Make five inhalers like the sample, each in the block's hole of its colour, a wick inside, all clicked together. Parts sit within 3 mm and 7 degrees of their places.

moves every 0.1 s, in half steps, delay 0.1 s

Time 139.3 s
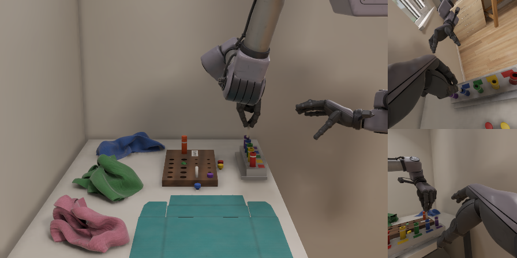C515 R589601655411544493464438570096t515488623i526605624m505606625r484606622l460602603e650556574 L541601651500600500404500473000t515460624i521443626m505450625r488459559l473461553e529555569

L503506500
L503510500t500495499i500506498
L501510501
L500512500
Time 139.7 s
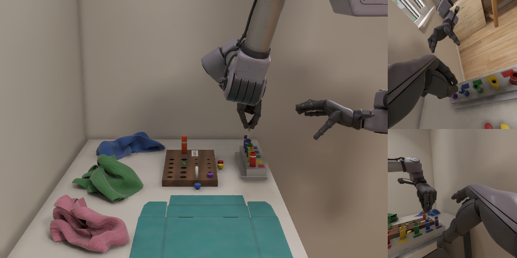C515 R589601655411544493464438570096t515488623i526605624m505606625r484606622l460602603e650556574 L541602651500600500404500473000t514460624i521443625m505450625r488459559l473461553e530556569

L500512500
L500512500499500499500
L499512501
L496510501499500496500
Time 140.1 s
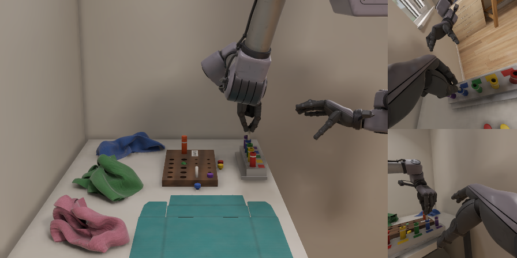C515 R589601655411544493464438570096t515488623i526605624m505606625r484606622l460602603e650556574 L541605651501600499404501473000t514460624i521443625m505450625r488459559l473461553e530556569

L496510501
L496510501499500496500
L499512501499498496500t502495498
L499512501499498496500
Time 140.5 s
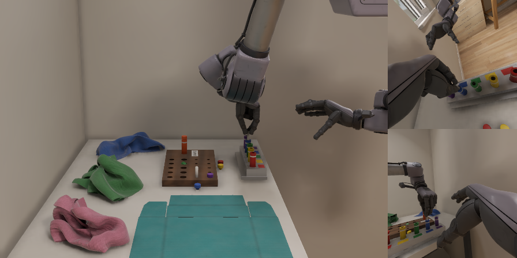C515 R589601655411544493464438570096t515488623i526605624m505606625r484606622l460602603e650556574 L541607651504600498404503473000t514460624i521443625m505450625r488459559l473461553e529555570

L497512500499500496500t501496499i500504499
L499510501t500499500i500501500
L500508500t499500500i500499500
L501508499t500501500m500499500
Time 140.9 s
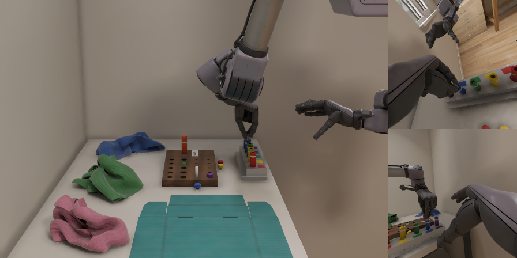C515 R588601655411544493464438570096t515488623i526605624m505606625r484606622l460602603e650556574 L540609652506600498404505473000t514460624i521442626m505450625r488459559l473461553e529555571

L500508500t500501500i500499500m500498500
Lt500502500m500498500
Lt500504500i500497499m500495500
Lt500507500i501493499m500488500r500501502l500501502
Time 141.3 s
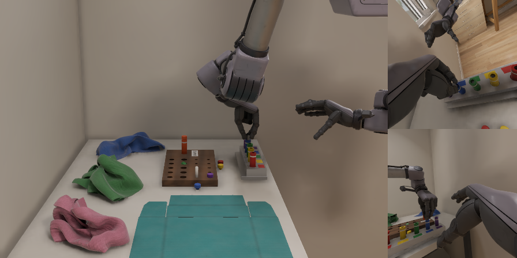C515 R589601655411544493464438570096t515488623i526605624m505606625r484606622l460602603e650556574 L540611652506600498404505473002t514462624i522441626m505449625r488459559l473461553e529555571

Lt500508500i501490499m500484500r500501505l500501504
Li501494500m500491500r500501505l500501505
Lt501503500i500500501r500500504
L500496500i500503501m500501501l500500502
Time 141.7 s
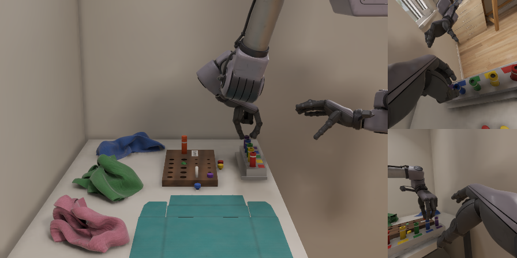C515 R589601655411544493464438570096t515488623i526605624m505606625r484606622l460602603e650556574 L541610652506600498404505473022t514470624i522432625m505434625r489460564l473463558e529555571

L500490500i500503500l500500501
L491486489m500501500r500500501l500500501
L471488466499500501500
L453494443500500503500
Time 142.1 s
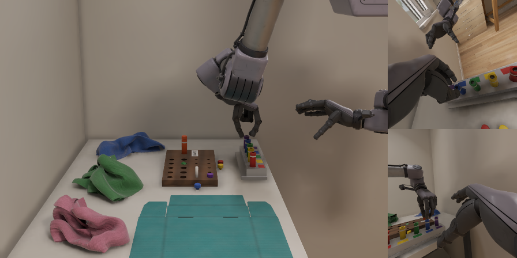C515 R589600655411544493464438569096t515488623i526605624m505606625r484606622l460602603e650556574 L539608650506600498404505473020t515470624i522435625m505435625r489460566l473463559e528555570

L441498431
L437500424501500501500
L435500426500500503500
L437502424500500503500
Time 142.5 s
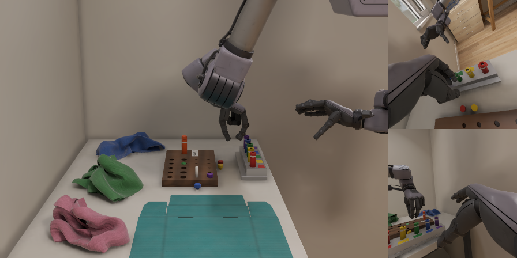C515 R589601655411544493464438570096t515488623i526605624m505606625r484606622l460602603e650556574 L529608638504600498404504472020t515470624i522435625m505436625r489460566l473463559e515554556

L437502424501500501500
L435502423501500501500
L434502425500500503500
L438504429
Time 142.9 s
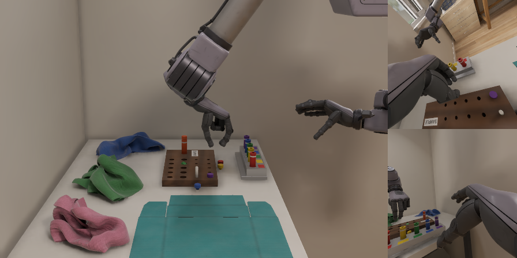C515 R588601655411544493464438570096t515488623i526605624m505606625r484606622l460602603e650556574 L514608620502600499404502473020t515470624i522435625m505436625r489460566l473463559e498546540

L440504430501500501500
L447506437501500501500
L455506448
L471508466
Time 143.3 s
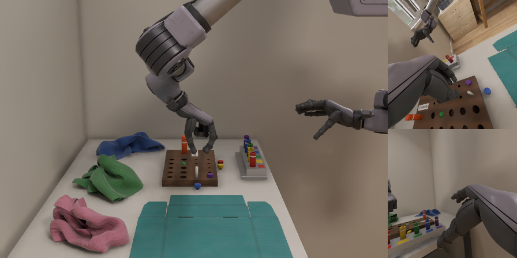C515 R588601655411544493464438570096t515488623i526605624m505606625r484606622l460602603e651556574 L503609608500600500404500472020t515470624i522435625m505436625r489460566l473463559e483530530

L487512485
L496512496
hold
L500502500
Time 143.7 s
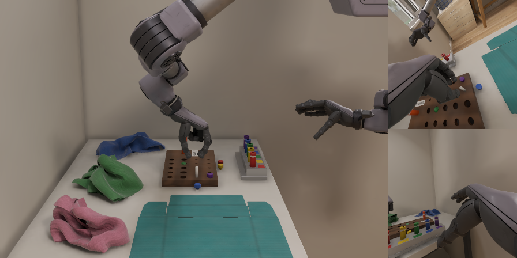C515 R589601655411544493464438570096t515488623i526605624m505606625r484606622l460602603e650556574 L500611604500600500404500472020t515470624i522435625m505436625r489460566l473463559e481527528

hold
hold
L504516496501500501500
L507532493
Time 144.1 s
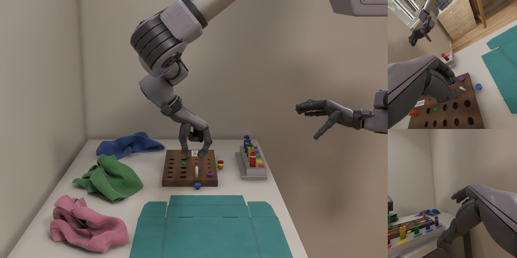C515 R589601655411544493464438570096t515488623i526605624m505606625r484606622l460602603e650556574 L500611603500600500404500472020t515470624i522435625m505436625r489460566l473463559e481527528

L507540493
L503532497t500498500i500502500m500502500
L500522500t500495500i500505500m500505500
L500514500
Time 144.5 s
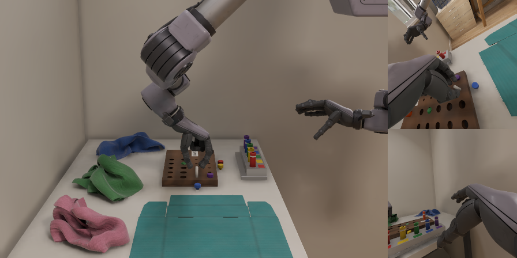C515 R589601655411544493464438570096t515488623i526605624m505606625r484606622l460602603e650556574 L501618602500600500404500472018t515469624i522436625m505437625r489460566l473463559e486533528

L500508500t500495500i500505500m500505500
L499504501t500495500i500505500m500505500
Lt500495500i500505500m500505500
L500502500t500495500i499505500m500505500
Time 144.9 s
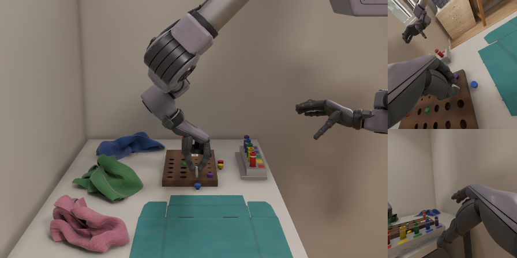C515 R589601655411544493464438570096t515488623i526605624m505606625r484606622l460602603e650556574 L500620602500600500404500472006t515464625i521442625m505443625r489460566l473463559e488535528

Lt500495500i499506500m500505500
Lt500497499i500502499m500501499
Lt501492497i500503498m500502498r500500498l500500498
Lt501491496m500503498r500500497
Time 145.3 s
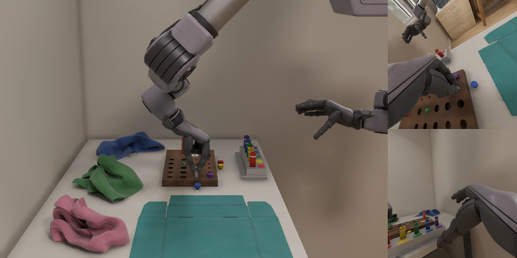C515 R589601655411544493464438570096t515488623i526605624m505606625r484606622l460602603e650556574 L500620602500600500404500472001t515461625i521446626m505446626r489460566l473463559e488535528

L500498500t501490497i500505498m500505498r500500497l500500497
L500482500t500492497i499506498r500500497
L501464504r500500497l500500498
L514458525m500505498r500500497l500500498
